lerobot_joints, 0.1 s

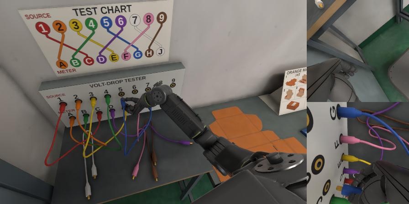R joints 22 23 -18 97 57 -66 162, 590 -114 1080, 72 69 -4, -17 12 -98, 13, tips 13 26 105, 19 50 105, 5 54 105, -9 36 47, -18 35 43. L joints -52 5 0 114 0 -46 0, 124 222 793, -34 6 -94, -94 4 34, 81, tips 13 10 103, 18 -89 104, 3 -90 105, -11 -90 102, -24 -88 86. Torso joints 904. Base. Head -26 47. Camera 123 -35 1574, 61 -30 -73, -43 -90 0
{"right_j1.pos": 21.7, "right_j2.pos": 23.1, "right_j3.pos": -17.6, "right_j4.pos": 97.4, "right_j5.pos": 56.6, "right_j6.pos": -66.4, "right_j7.pos": 162.0, "right_grip.pos": 17, "right_thumb_x.pos": 12.8, "right_thumb_y.pos": 26.0, "right_thumb_z.pos": 104.5, "right_index_x.pos": 19.5, "right_index_y.pos": 50.5, "right_index_z.pos": 105.2, "right_middle_x.pos": 4.7, "right_middle_y.pos": 53.6, "right_middle_z.pos": 104.6, "right_ring_x.pos": -8.7, "right_ring_y.pos": 36.4, "right_ring_z.pos": 46.8, "right_little_x.pos": -18.3, "right_little_y.pos": 35.1, "right_little_z.pos": 42.5, "left_j1.pos": -51.9, "left_j2.pos": 4.8, "left_j3.pos": -0.1, "left_j4.pos": 114.5, "left_j5.pos": 0.1, "left_j6.pos": -45.6, "left_j7.pos": 0.3, "left_grip.pos": 100, "left_thumb_x.pos": 12.8, "left_thumb_y.pos": 10.4, "left_thumb_z.pos": 103.3, "left_index_x.pos": 17.7, "left_index_y.pos": -89.2, "left_index_z.pos": 104.2, "left_middle_x.pos": 3.4, "left_middle_y.pos": -89.6, "left_middle_z.pos": 105.3, "left_ring_x.pos": -10.5, "left_ring_y.pos": -90.1, "left_ring_z.pos": 102.1, "left_little_x.pos": -23.7, "left_little_y.pos": -88.0, "left_little_z.pos": 85.7, "t1.pos": 903.7, "forward.pos": 0.0, "left.pos": 0.0, "turn_left.pos": 0.0, "pan.pos": -25.7, "tilt.pos": 47.0}

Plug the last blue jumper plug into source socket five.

{"right_j1.pos": 21.0, "right_j2.pos": 22.8, "right_j3.pos": -17.6, "right_j4.pos": 96.9, "right_j5.pos": 55.7, "right_j6.pos": -63.2, "right_j7.pos": 159.0, "right_grip.pos": 0, "right_thumb_x.pos": 13.9, "right_thumb_y.pos": 42.9, "right_thumb_z.pos": 98.6, "right_index_x.pos": 18.4, "right_index_y.pos": 43.7, "right_index_z.pos": 102.9, "right_middle_x.pos": 4.5, "right_middle_y.pos": 43.7, "right_middle_z.pos": 100.6, "right_ring_x.pos": -9.0, "right_ring_y.pos": 35.9, "right_ring_z.pos": 46.5, "right_little_x.pos": -18.0, "right_little_y.pos": 35.1, "right_little_z.pos": 42.5, "left_j1.pos": -51.9, "left_j2.pos": 4.8, "left_j3.pos": -0.1, "left_j4.pos": 114.5, "left_j5.pos": 0.1, "left_j6.pos": -45.6, "left_j7.pos": 0.3, "left_grip.pos": 100, "left_thumb_x.pos": 12.8, "left_thumb_y.pos": 10.4, "left_thumb_z.pos": 103.3, "left_index_x.pos": 17.8, "left_index_y.pos": -89.2, "left_index_z.pos": 104.2, "left_middle_x.pos": 3.4, "left_middle_y.pos": -89.6, "left_middle_z.pos": 105.3, "left_ring_x.pos": -10.6, "left_ring_y.pos": -90.1, "left_ring_z.pos": 102.1, "left_little_x.pos": -23.7, "left_little_y.pos": -88.0, "left_little_z.pos": 85.7, "t1.pos": 903.7, "forward.pos": 0.0, "left.pos": 0.0, "turn_left.pos": 0.0, "pan.pos": -25.7, "tilt.pos": 47.0}
